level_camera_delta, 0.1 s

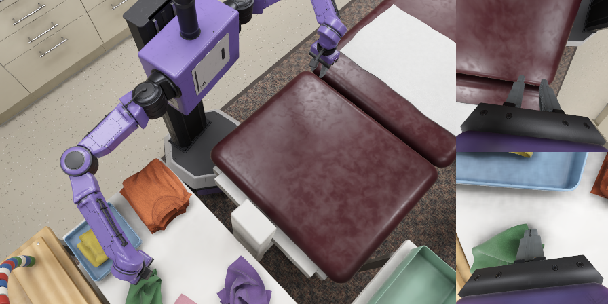R -329 1226 92, 0 100 0, 53 0 85, 2. L 307 1082 803, 0 100 0, -69 0 73, 32. Base. Camera 2024, -3 92 40, 100 4 0

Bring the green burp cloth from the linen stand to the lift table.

R501493499500500500502 L500500500 B500500500
